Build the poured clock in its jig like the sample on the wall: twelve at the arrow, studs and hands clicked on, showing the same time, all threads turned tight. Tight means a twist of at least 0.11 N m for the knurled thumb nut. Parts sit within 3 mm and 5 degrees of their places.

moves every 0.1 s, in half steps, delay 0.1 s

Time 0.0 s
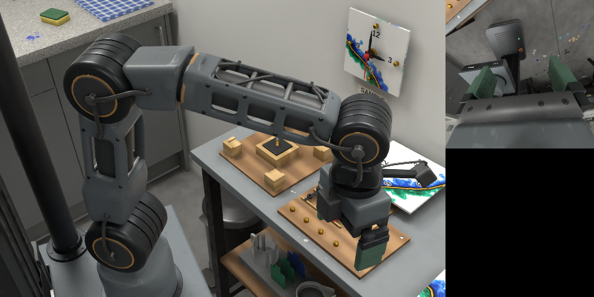C539 R539651380499600500535501406094e459593404

hold
B500500505
B499500518
B497500537
R501500502 B496500554
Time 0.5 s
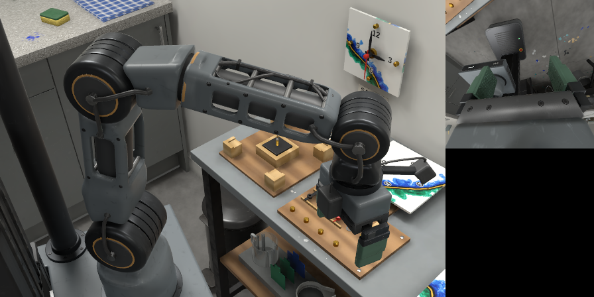C539 R540651385499600500540501408094e458593405

B495500564
R501500502 B495500569
B495500567
B496500560
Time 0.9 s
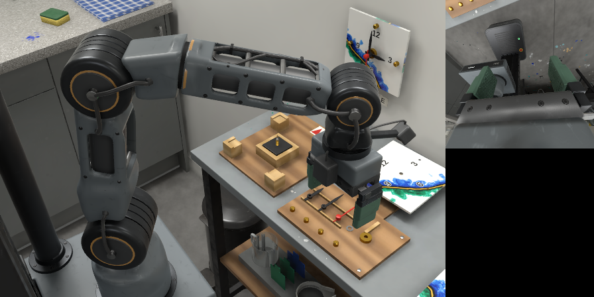C539 R539651406499600500558500419094e455593408

B497500547
B498500530
B499500512
R501500498
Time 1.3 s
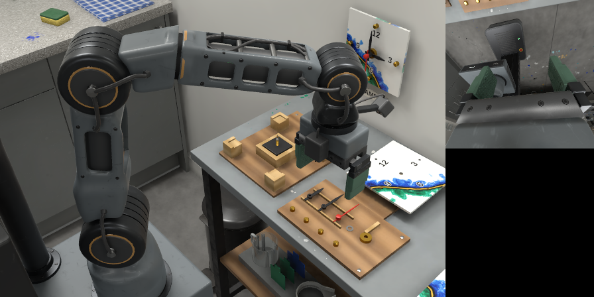C539 R537651414499600500564500423094e453593409

hold
hold
hold
hold
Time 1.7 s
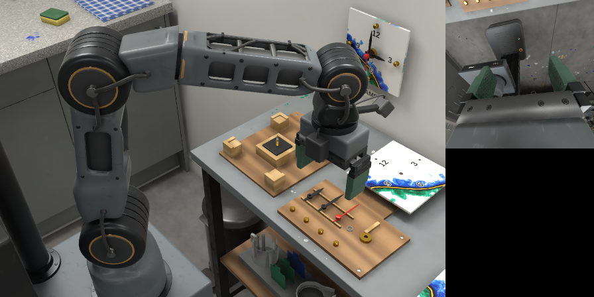C539 R538651413499600500564500423094e454593409

R513524509495492497477
R526550517487482491500
R538562522478468475500
R541556523473456460500
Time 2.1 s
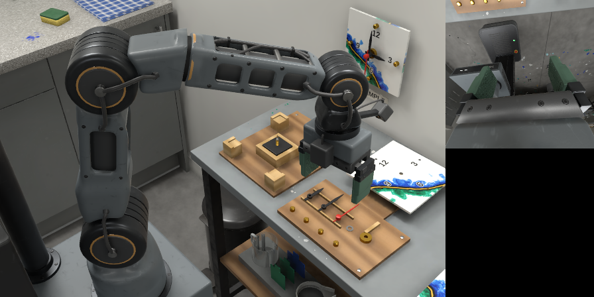C539 R542660416507599492572489432089e456593410

R539550524475448451500
R539548526477444453500
R542550529480440454500
R542548535484438455500
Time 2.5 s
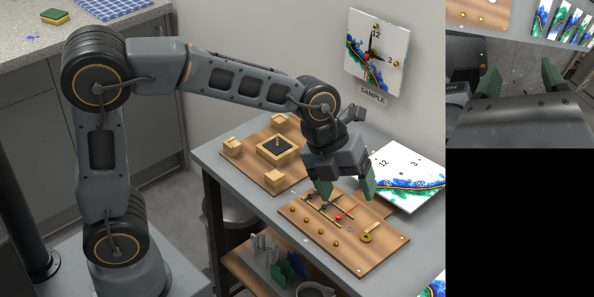C539 R551670421544589486583454468071e453592411

R541548538490438459500
R539546538493440464500
R531540534498448471500
R524534530502456479500
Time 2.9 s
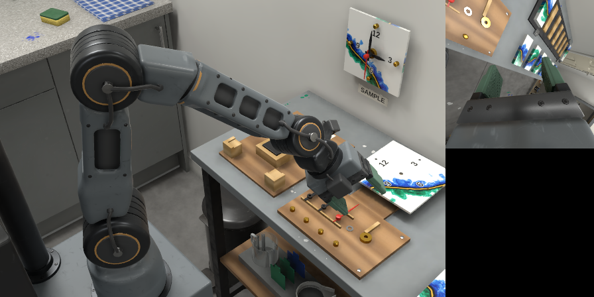C539 R559680430568573508573432506071e458593411

R520530525502462480500
R526534530503458476500
R533540538505452469500
R535544546510446465500
